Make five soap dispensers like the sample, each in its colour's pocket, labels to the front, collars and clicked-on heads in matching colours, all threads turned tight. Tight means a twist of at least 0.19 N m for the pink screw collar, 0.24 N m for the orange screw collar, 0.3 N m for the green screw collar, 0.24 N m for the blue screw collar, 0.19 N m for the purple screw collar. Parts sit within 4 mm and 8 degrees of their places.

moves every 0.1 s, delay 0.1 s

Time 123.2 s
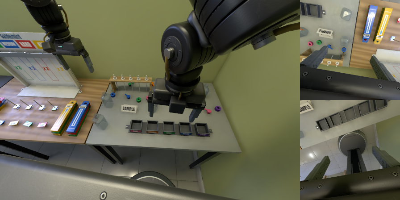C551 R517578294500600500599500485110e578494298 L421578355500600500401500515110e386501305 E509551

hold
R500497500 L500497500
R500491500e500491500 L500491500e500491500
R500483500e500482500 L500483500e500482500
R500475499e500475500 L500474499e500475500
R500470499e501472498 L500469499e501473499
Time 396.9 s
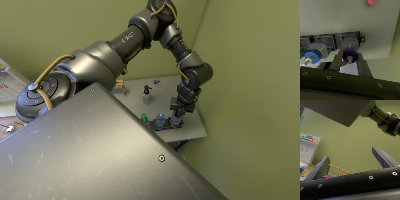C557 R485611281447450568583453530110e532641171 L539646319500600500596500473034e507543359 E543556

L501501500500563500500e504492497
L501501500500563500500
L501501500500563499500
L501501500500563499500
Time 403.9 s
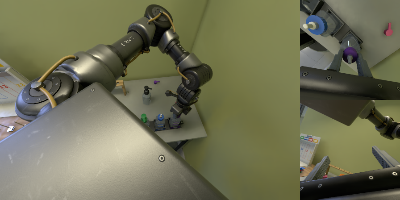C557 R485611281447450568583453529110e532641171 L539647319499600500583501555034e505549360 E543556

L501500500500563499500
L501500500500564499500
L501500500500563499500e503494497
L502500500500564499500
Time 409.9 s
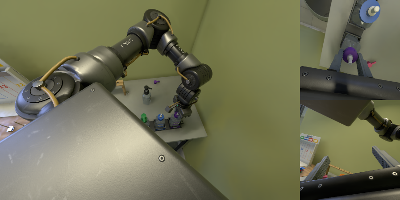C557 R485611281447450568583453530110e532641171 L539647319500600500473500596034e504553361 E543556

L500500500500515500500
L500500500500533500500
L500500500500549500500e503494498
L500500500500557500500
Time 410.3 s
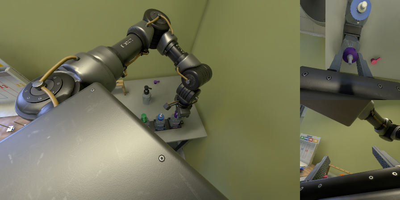C557 R485611281447450568583453530110e532641171 L539647319500600500499500600034e504553361 E543556

L500500500500561500500
Re500500501 L500500500501563500500e504492497
L500500500501564500500
L500500500501563499500
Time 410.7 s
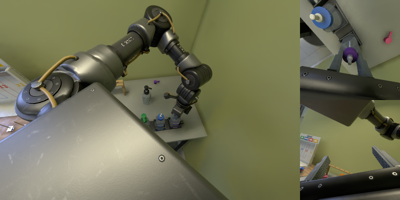C557 R485611281447450568583453530110e532641171 L539647319500600499570501571034e505550360 E543556

L501500500500563499500e503491498
L501500501500563499500
L501500501500564499500
L501500500500563499500
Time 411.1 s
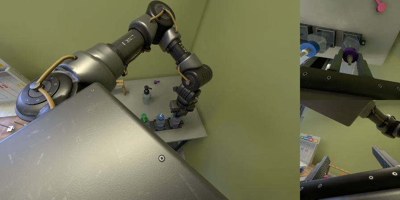C557 R485611281447450568583453529110e532641171 L539648319499600500600501497034e507547359 E543556

L502500500500563499500e503491498
L502500500500563499500
L502500500500563499500
L502500500499563499500
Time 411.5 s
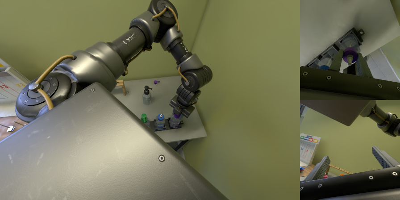C557 R485611281447450568583453529110e532641171 L539648319499600501566501425034e508545358 E543556

L502500500499563499500
L502500500499563499500e502493497
L502500499499563500500
L502500499499563500500
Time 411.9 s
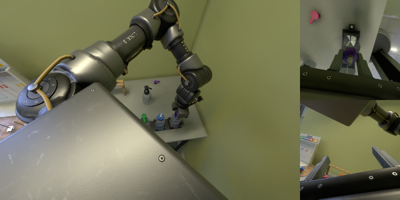C557 R485611281447450568583453530110e532641171 L539647319500600501491501400034e509542357 E543556

L502500499499563500500e503492497
L502500499499564500500
L502500498499563500500e499504501
L501500498499563500500
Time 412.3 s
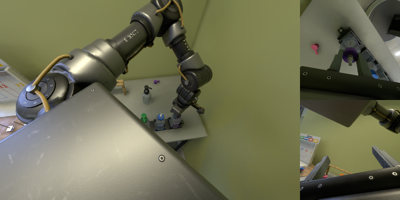C557 R485611281447450568583453530110e532641171 L539647319500600501421500438034e510539356 E543556

L501500499499563500500
L500500499499563499500
L500500499499560499500e503493497
L500500499500555499500
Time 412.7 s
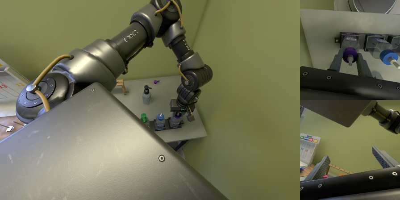C557 R485610281447450568583453530110e532641171 L539647319500600500401500514034e510539356 E543556

L501500499500537500500
L501500500500518500500
L501500500
hold
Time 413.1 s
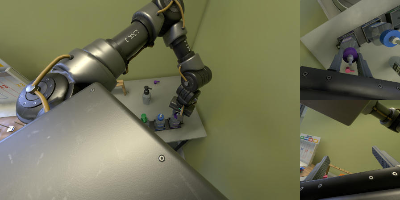C557 R485611281447450568583453529110e532641171 L539648319500600500416500554034e511538355 E543556

hold
L500500500500500499510
L500500500500500500507
hold
hold
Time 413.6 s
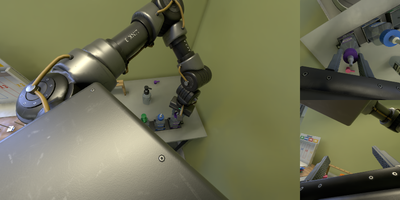C557 R485611281447450568583453530110e532641171 L539648319500600500416500554044e511538355 E543556

L500500500500493499500
L500500500500475499500
L500500500500457500500
L500500500500443500500
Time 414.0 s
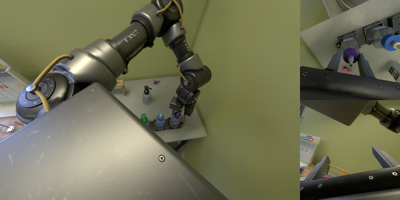C557 R485611281447450568583453530110e532641171 L539648319500600500407500537041e510539356 E543556

L500500499500438500500e497506503
L500500500500435500500
L500500500500434500500
L500500500500434500500e497506503
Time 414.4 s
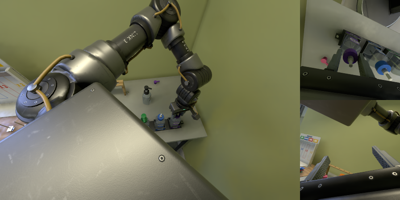C557 R485611281447450568583453530110e532641171 L539648319500600500408500460041e509541357 E543556

L500500500500434500500
L500500500500434500500
L500500500500434500500
L500500500500435500500
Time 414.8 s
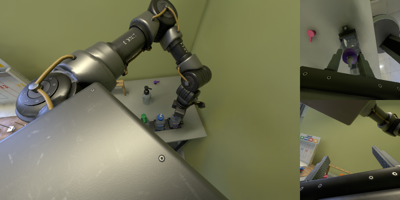C557 R485612281447450568583453529110e532641171 L539649319500600500471500404041e508544358 E543556

L500500500500434500500e498506501
L500500500501434500500
L500500499501439500500
L500499499500450500500
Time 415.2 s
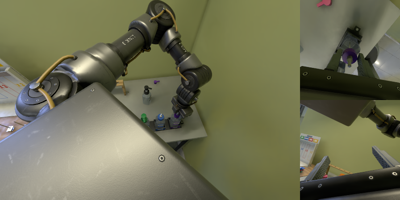C557 R485611281447450568583453530110e532641171 L539648319500600500552500415041e506547359 E543556

L500500500500464500484
L500500501500481500500
hold
L500500500
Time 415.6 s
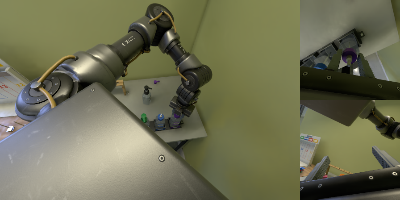C557 R485611281447450568583453530110e532641171 L539648319500600500582500443035e506549360 E543556

hold
hold
L500500500500507500500
L500500500500525500500e502494499
L500500499500544500500
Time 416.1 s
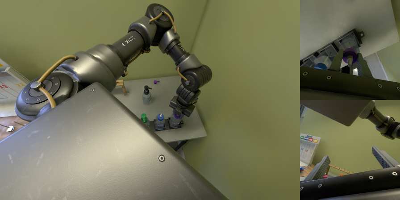C557 R485611281447450568583453530110e532641171 L539648319500600500579500439034e506548360 E543556

L500500499500557500500
L500500500500564500500
L500500500500567500500e504493496
L500500500500567500500
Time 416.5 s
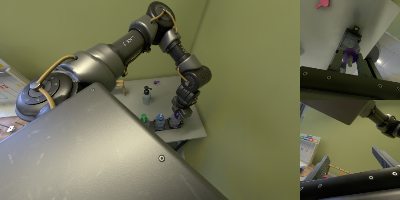C557 R485612281447450568583453529110e532641171 L539649319500600500528500404034e507547359 E543556

L501500500500567500500
L501500500500563500500e505492496
L501500500500554500500
L501500500500543499500
